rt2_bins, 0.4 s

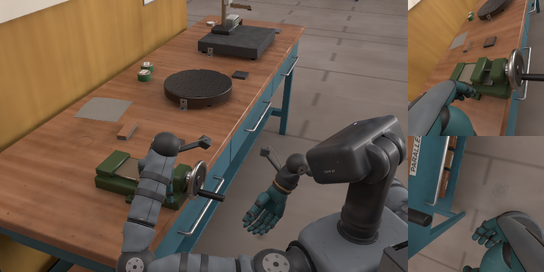R 372 72 886, -21 87 -44, 36 -35 -87, 47, tips 15 15 124, 21 78 126, 4 78 126, -12 78 122, -28 80 109. L 437 299 1037, 0 0 -100, -100 0 0, 96, tips 15 12 123, 21 -106 124, 4 -106 125, -13 -107 122, -28 -104 102. Camera -383 515 1711, 79 -32 -52, -38 -93 0

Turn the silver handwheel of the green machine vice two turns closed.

1 128 128 128 128 128 128 128 128 128 128 128 128 128 128 128 128 128 128 128 128 128 128 128 128 128 128 128 128 0 128 128 128 128 128 128 128 128 128 128 128 128 128 128 128
